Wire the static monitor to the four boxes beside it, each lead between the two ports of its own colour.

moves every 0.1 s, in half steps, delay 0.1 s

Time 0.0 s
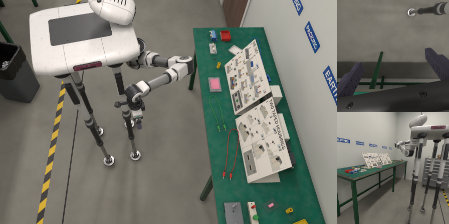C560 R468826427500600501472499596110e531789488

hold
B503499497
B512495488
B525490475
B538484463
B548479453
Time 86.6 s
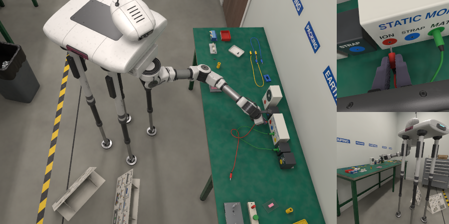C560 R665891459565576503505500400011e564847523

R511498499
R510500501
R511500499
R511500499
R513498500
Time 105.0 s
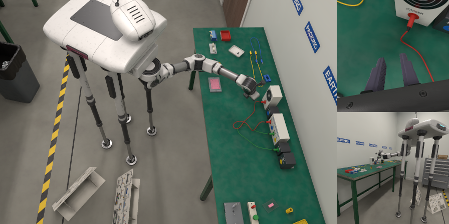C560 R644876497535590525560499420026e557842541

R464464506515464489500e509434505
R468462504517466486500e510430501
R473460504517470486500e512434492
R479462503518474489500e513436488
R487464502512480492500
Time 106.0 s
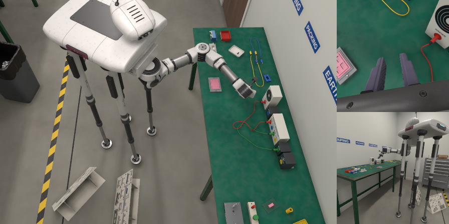C560 R633861499532576556587500451026e561818539

hold
hold
R500500500 B503501505
B509503517
B516507532
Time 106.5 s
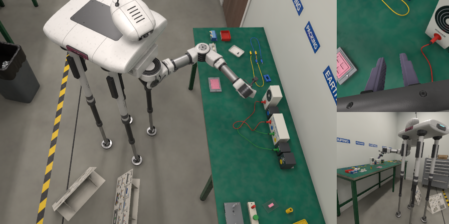C560 R634861500531576556588500452026e562818541

B523510546
B529513557
B534514567
B537516573
B538517577
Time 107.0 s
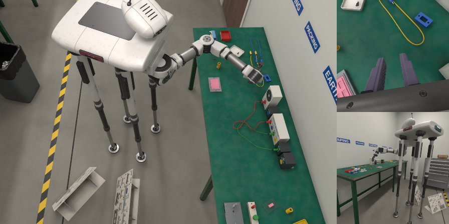C560 R647861532522576561594500466026e570818559

B538518577
B537517575
B534515569
B530513560
B524510549
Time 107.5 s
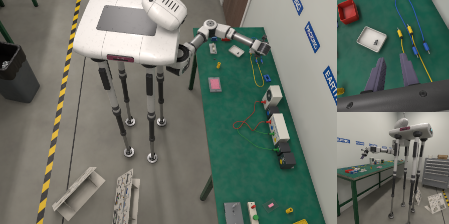C560 R659861587505577564600500492026e576818593

B518508536
B510504522
hold
hold
hold
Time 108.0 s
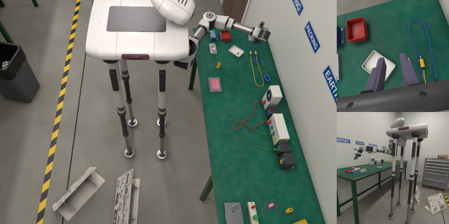C560 R659861611498577564600500503026e576818608

hold
hold
hold
hold
R503506497
R508512493e507492496
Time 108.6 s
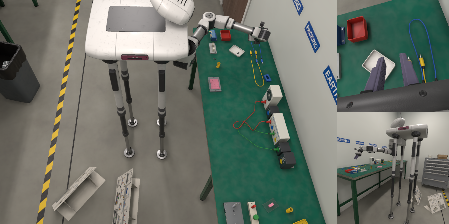C560 R659861611498577564600500503026e576818608

R516522486e519478487
R523530480e522476484
R528544476500502500500e529480480
R530550475e532480477
R528554476e534494476
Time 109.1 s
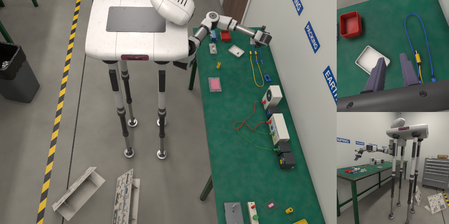C560 R663867607498576564600500503026e581814605

R525556479
R520556483
R513548489
R508534493
R503522497
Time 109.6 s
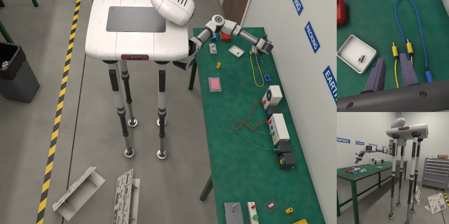C560 R669882602498576564600500502026e588818600

R501510497
R500504500
hold
hold
R499508504
R498516513
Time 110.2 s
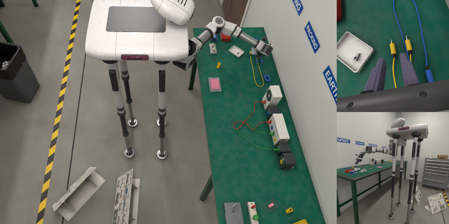C560 R669884602499576564600500502026e589819599

R496530527
R495538535
R496544537
R497544535
R498540526
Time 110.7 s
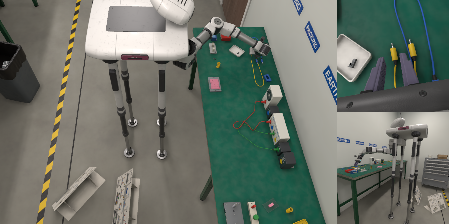C560 R668892609499577564600500502026e587823601

R499532517
R501520508
R499514504
hold
hold
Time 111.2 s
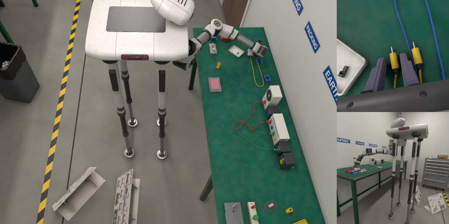C560 R668898612499576564600500502026e586826601

R500504500498500501474
hold
hold
R500504500500500500500
hold
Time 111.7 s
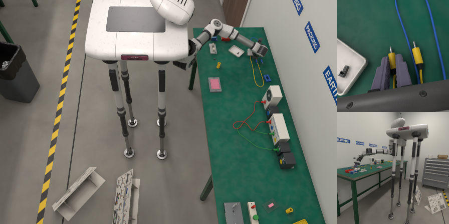C560 R668898612498577564600500502011e586826601

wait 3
R503492501
R503476503
R503446503498504501500
R501422502496510499500
R503398501494518500500
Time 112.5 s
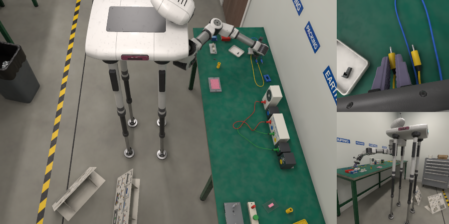C560 R668891613499577563600501500011e584821603

R504388501490524501500
R508382497486532503500
R506382494486536503500
R504382492488536502500
R506382492490536501500
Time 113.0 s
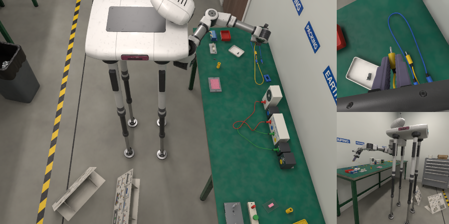C560 R669863612513583554597501476011e574805607

R506380494498536501500
R506378494506534498500
R506376492513532494500
R506376494518532490500
R506376494521530487500e470478504
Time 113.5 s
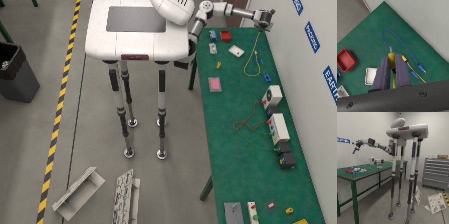C560 R671835611528583549587500451011e568794607

R506376494520528485500e472486505
R508376491520528483500e477496508
R506374492523526480500e479496507
R504374488522524478500
R505376484521524476500e482494504
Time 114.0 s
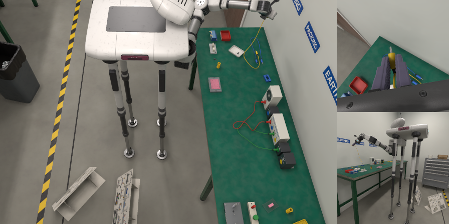C560 R673800608554566553570500429011e560789608

R503374478523522473500e487500504
R499376473522522471500e486496503
R496378468522520471500e481488500
R492380458521520470500e480484498
R487390443520520470500e481486500
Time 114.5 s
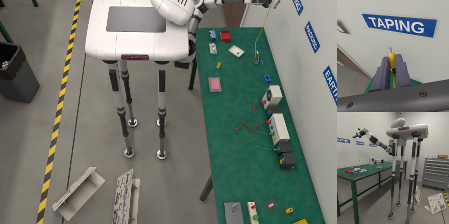C560 R673772603574543551557500418011e557787608

R483400432518522471500e483488499
R476416417514522472500
R471434406512522473500
R466452393509522478500
R462466388508524480500
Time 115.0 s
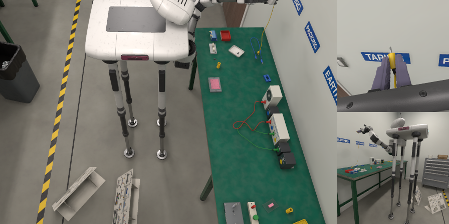C560 R668748585590516540541500409011e553785608

R461478384507524483500
R459488383505524484500
R457496379503526484500e508502499
R457502379501526485500e512502498
R458506381502526487500e517500494
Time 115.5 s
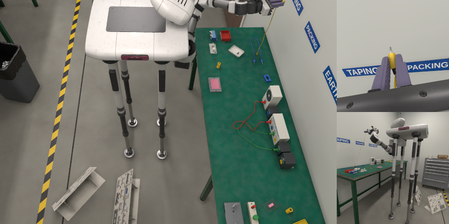C560 R658743556598499521521500402011e554785608

R458510381501526491500
R456512382501524496500
R457516384500520500500e554490478
R457520384501518502500e568490469
R459526385500518506500e583492457
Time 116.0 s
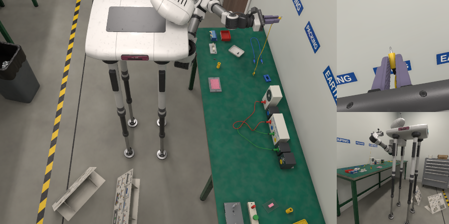C560 R646745526600492500500500400011e561784605

R459530385501518508500e590492447
R459530385501516508500e600496435
R461534384501516508500e602498421
R464538386501516510500e592494414
R466544387502514512500e567476416
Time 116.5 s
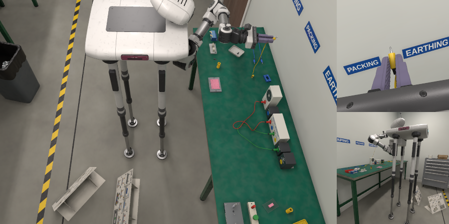C560 R636753497599498486486500401011e584782591

R469550390504512513500e552468415
R473556393503512516500e561486406
R478566398504510518500e562496401
R487578405504506520500e547494408
R492586414506502523500e533488415
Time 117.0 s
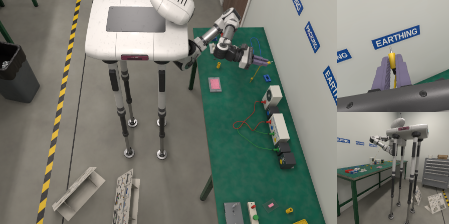C560 R628768467596513475475500403011e603777563

R500596424506500525500e531498422
R507604434507498527500
R516610442508496529500
R518612447506494532500
R521616455506492532500
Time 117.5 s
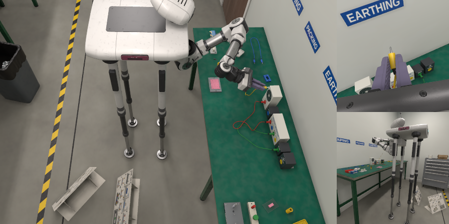C560 R630793450591535478477500403011e610780545

R523618461506492532500
R526618466506492532500
R527618468504492532500
R530618469504490532500e521548463
R531618473504490530500e518548466
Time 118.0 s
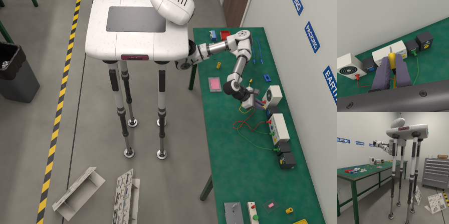C560 R635820441581558486483500401011e616789535

R532616475503490528500
R532616475502490525500
R535614473500490519500
R538612475500490513500
R540610476500490506500
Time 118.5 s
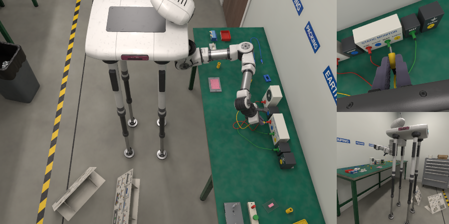C560 R643850434566575495493500400011e620803526

R543610477501490502500
R548608480500492500500
R551604481498492501500
R552592485497494499500
R547578489499496498500
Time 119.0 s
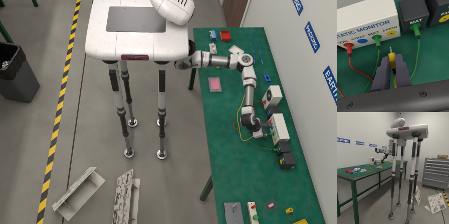C560 R655880428563577501502500400011e622821516

R538554494499498498500
R525532498
R513514500
hold
hold
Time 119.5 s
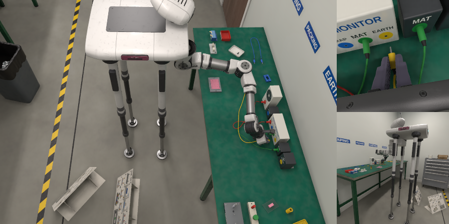C560 R662891427564577502503500400011e621826514

hold
hold
hold
R500498500
hold
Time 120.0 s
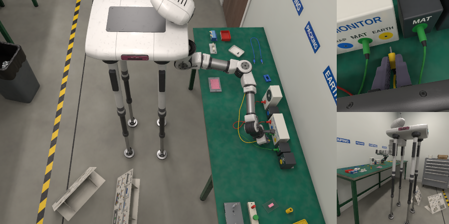C560 R662891427564577502503500400011e621826514

hold
hold
hold
hold
hold
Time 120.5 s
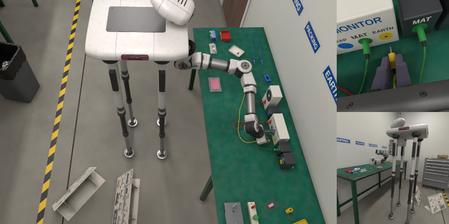C560 R662890427564577502503500400011e621826514

R502500499
R504500501
R507500502
R509502503
R509502503
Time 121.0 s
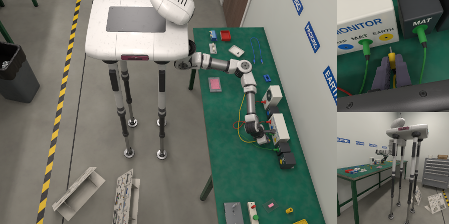C560 R663890427564577502503500400011e621826515

R509502503
R511502503
R511502503
R511502503
R511500503
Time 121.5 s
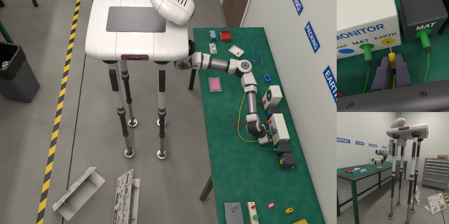C560 R665891428564577502503500400011e621826515

R511500503
R511500503
R511500501
R511500501
R511500501
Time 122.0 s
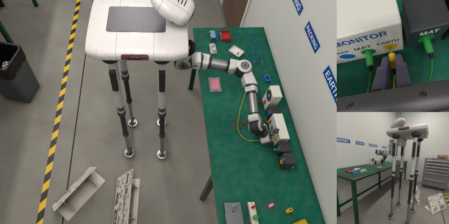C560 R668891428564577502503500400011e621826515

R513500500
R515500499
R515498499502500499500
R517498501
R519498500499500498500
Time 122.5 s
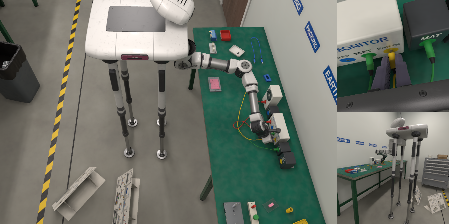C560 R670891428563578503503501400011e621826514

R522498501
R522498501
R519498500
R519498500
hold
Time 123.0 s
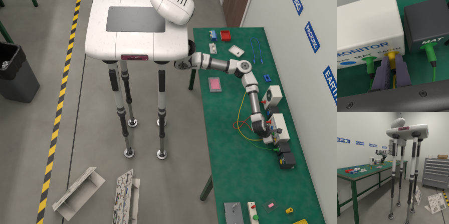C560 R671891428562578503504501400011e621827514

R515498499
R511498501
R508498499
R504500501
R500500500
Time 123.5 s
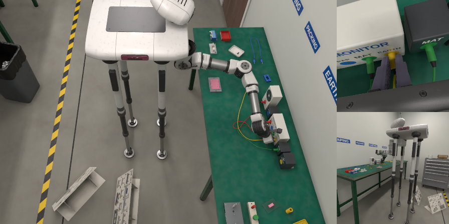C560 R671891428563578503504500400011e621827514

R498500501
hold
hold
R500498500500500500515
R498498501
R491492503500498500500
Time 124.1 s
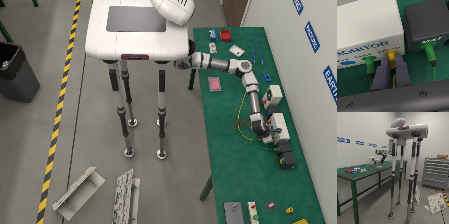C560 R671891428564577502503500400011e621827515

R482484508
R472472524502492499500
R465466541502486499500
R462462568499478498500
R465464590499474498500
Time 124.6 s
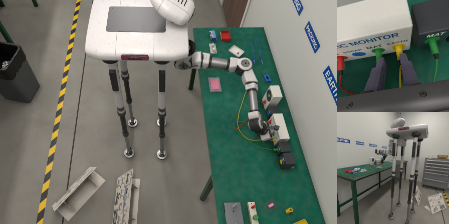C560 R666886433564577506508501400026e622824518

R472470604501470497500
R476480611502468499500
R482484616502468499500
R487486618502468499500e494482576
R489488618501468497500e489456569
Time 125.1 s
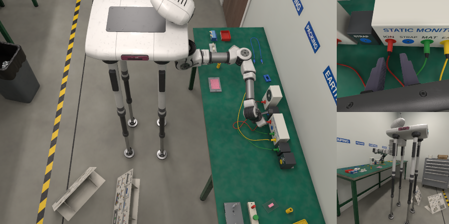C560 R659879458562576521532500405026e622820535

R489492618501468497500e484438566
R489494620502468499500e479436564
R491494619502468499500e477452565
R493496618502468499500e474450560
R491498617502468499500e472458560
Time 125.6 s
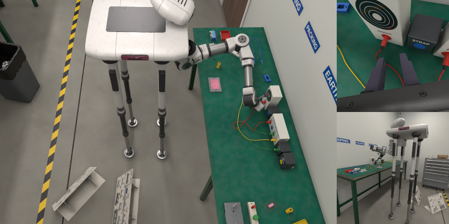C560 R656877491554574539559500419026e617805555

R491500617502468499500e470474567
R491504617502468499500e470490567
R493508616502468499500
R493512610502470499500
R492520596502476499500
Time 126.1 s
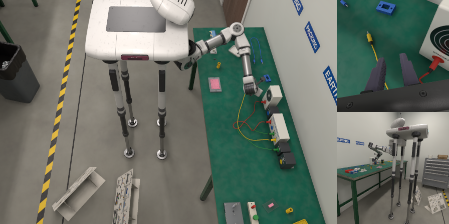C560 R655877517544573552577500436026e610801569

R494526578502482499500
R496524552502490499500
R499520528502494499500
R499512511
hold
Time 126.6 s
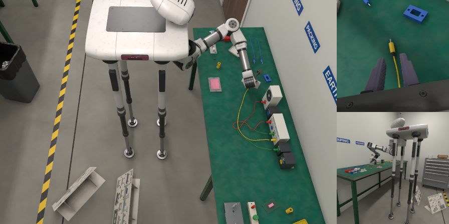C560 R653882534536572559585500447026e605803578

R500500500
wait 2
R504506505
R507514515
R513528527
R518538536
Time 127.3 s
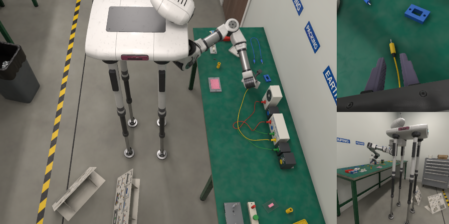C560 R654884536536572559585500448026e605804579

R522544539499498498500
R520542535
R515538525
R510532518
R505522509
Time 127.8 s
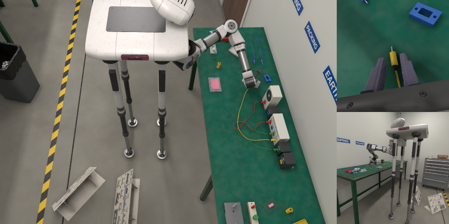C560 R659895544536572559586500449026e604810582

R502514506
hold
hold
R500500500500500500474
hold
hold
